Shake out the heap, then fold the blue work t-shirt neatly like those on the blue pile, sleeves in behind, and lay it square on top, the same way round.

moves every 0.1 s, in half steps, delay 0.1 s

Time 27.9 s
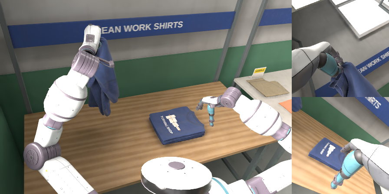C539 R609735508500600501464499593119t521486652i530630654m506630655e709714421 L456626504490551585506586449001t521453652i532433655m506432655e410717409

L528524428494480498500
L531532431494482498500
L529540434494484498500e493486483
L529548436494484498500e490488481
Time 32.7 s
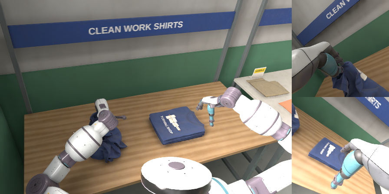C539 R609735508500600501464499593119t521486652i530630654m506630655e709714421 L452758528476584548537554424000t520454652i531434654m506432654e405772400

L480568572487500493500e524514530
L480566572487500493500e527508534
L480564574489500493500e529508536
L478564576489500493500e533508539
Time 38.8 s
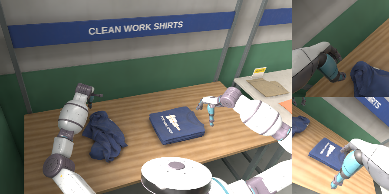C539 R609735508500600501464499593119t521486652i530630654m506630655e709714421 L429768559497599513511513401051t521478653i530406654m506406655e419758421

L464474451494516498500
L464476447494516498500e467484466
L461478443492516499500
L457478439492516501500
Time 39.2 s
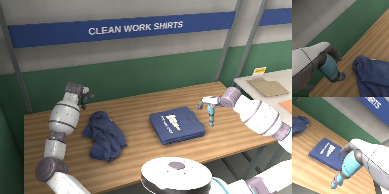C539 R609735508500600501464499593119t521486652i530630654m506630655e709714421 L422763548498600509500509400051t521478653i530406654m506406655e413756415

L457484435494518498500
L455486433494516498500
L452490430492516499500
L452490428492516499500
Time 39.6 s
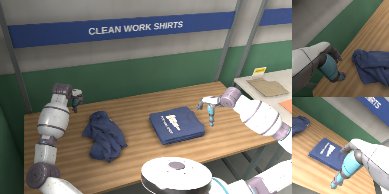C539 R609735508500600501464499593119t521486652i530630654m506630655e709714421 L413759535499600505488505401051t521478653i530406654m506406655e406755406

L455494433494516498500
L459496441494512498500
L468498454496508498500e479492468
L479500468496506500500e486494475
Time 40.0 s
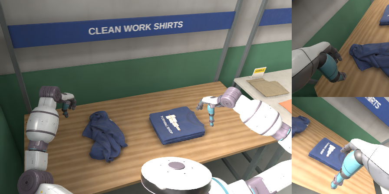C539 R609735508500600501464499593119t521486652i530630654m506630655e709714421 L404758521500600501478501402051t521478653i530406654m506406655e400756397

L489500483
hold
hold
hold
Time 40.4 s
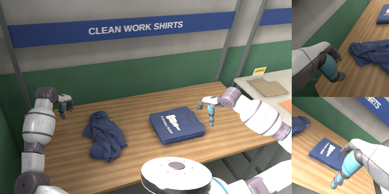C539 R609735508500600501464499593119t521486652i530630654m506630655e709714421 L402758518500600500476500403051t521478653i530406654m506406655e398755394

hold
R500500500
R502502502
R506504504500500502500
R511506507498502504500
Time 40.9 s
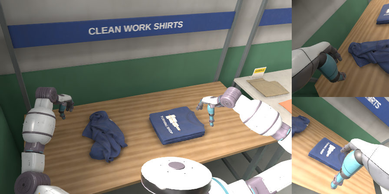C539 R609735509500600501464499593119t521486652i530630654m506630655e709714421 L402758518500600500476500403051t521478653i530406654m506406655e398755394

R513508509498502506500e506526500 L500500500
R513510511498502506500e506526500
R513512511498502506500e506532502
R513516515497502508500e506538504
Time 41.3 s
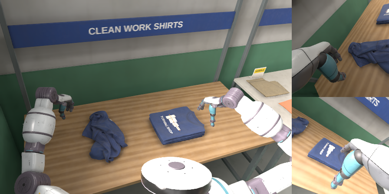C539 R611737510496600500466499594119t521486652i530630654m506630655e711719421 L402758518500600500476500403051t521478653i530406654m506406655e398755394

R513520517497502508500e505546508
R514522519497500510500e503552510
R510524519497500510500e501560514
R506526522497500510500e497562518
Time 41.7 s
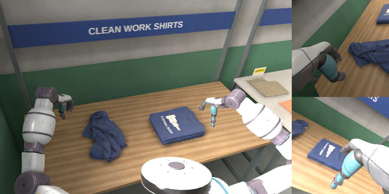C539 R614741514488599497466499594119t521486652i530630654m506630655e711729422 L402758518500600500476500403051t521478653i530406654m506406655e398755394

R500532522495498510500e494562521 Le500502500
R494532525495496512500e488564525
R484532527495496514500e484568531
R476540530495494512500e479574538
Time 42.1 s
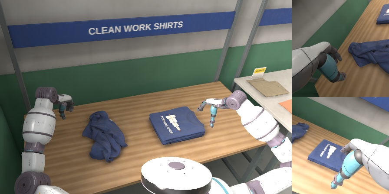C539 R613746518480598494465499594119t521486652i530630654m506630655e711741427 L402758518500600500476500403051t521478653i530406654m506406655e398755394

R468534529497494510500e473568542
R456534528497492510500e466566549
R446530528497490510500e460560551
R436528527497488510500e454554556
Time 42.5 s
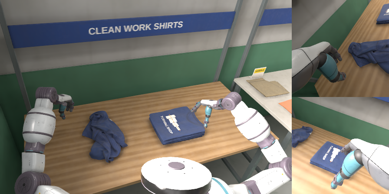C539 R605753524473596490460498592119t521486652i530630654m506630655e705756435 L402758518500600500476500403051t521478653i530406654m506406655e398755394

R428526526497486508500e450548558
R420522522496484506500e443544563
R409516521498484506500e437538565
R403510518500482506500e433530566
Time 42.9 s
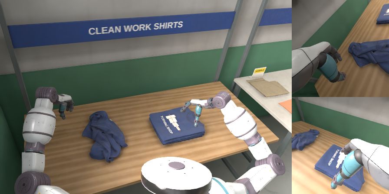C539 R590758529469594484451498587119t521486652i530630654m506630655e695766448 L402758518500600500476500403051t521478653i530406654m506406655e398755394

R399506514500482504500e431522566
R394502510502482502500e429514564
R392500511504482500500e423506564
R393498517506482498500e419500565
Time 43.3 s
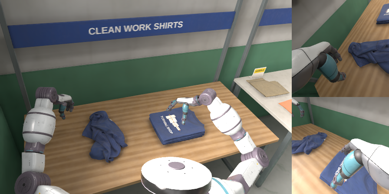C539 R569759532470593481440497580119t521486652i530630654m506630655e680771462 L402758518500600500476500403051t521478653i530406654m506406655e398755394

R395500522508482495500e415496563
R398502530509484493500e414492559
R404502534511484491500e416486553
R411504535513486489500e419482547
